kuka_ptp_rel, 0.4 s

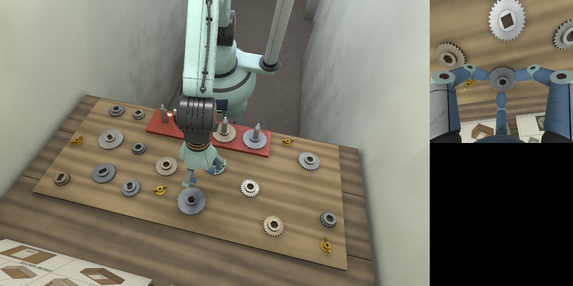R joints -8 21 101 -2 48 -38, 464 68 96, -1 0 -100, 68 74 -1, 46, tips 0 -31 133, 27 16 132, -27 15 133. Torso joints 209. Base. Camera 805 176 730, -58 -11 -81, -24 97 3

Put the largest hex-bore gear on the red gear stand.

PTP_REL {A1 1.33, A2 8.56, A3 -8.06, A4 0.60, A5 -0.60, A6 -3.60}
GRIP(46.1)
